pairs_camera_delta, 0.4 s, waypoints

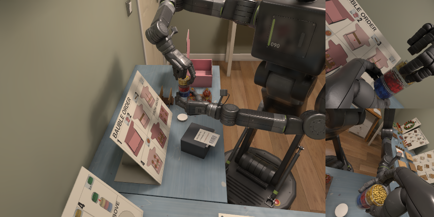R 89 -125 1016, 8 76 65, 84 30 -46, 44, tips 14 17 124, 24 76 125, 6 76 125, -10 43 56, -22 42 51. L 96 -66 1061, -38 -57 73, 92 -30 25, 46, tips 14 -14 124, 23 -74 126, 6 -74 125, -10 -38 58, -22 -42 51. Base. Camera 829, -7 -76 -64

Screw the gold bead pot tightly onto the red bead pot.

R: position x=-1 y=+0 z=+3 rotation rx=+3.4 ry=+35.4 rz=+29.9 grip=-15 thumb thumb_x=+4 thumb_y=+32 thumb_z=-9 index index_x=-2 index_y=-17 index_z=-4 middle middle_x=+0 middle_y=-17 middle_z=-5 ring ring_x=+0 ring_y=+0 ring_z=+0 little little_x=+0 little_y=+0 little_z=+0 | L: position x=+1 y=-1 z=-1 rotation rx=+0.0 ry=-0.1 rz=+0.1 grip=-15 thumb thumb_x=+3 thumb_y=-28 thumb_z=-6 index index_x=+0 index_y=+14 index_z=-3 middle middle_x=+0 middle_y=+14 middle_z=-5 ring ring_x=+0 ring_y=+0 ring_z=+0 little little_x=+1 little_y=+1 little_z=+0 | base forward=+0 left=+0 turn_left=+0.0
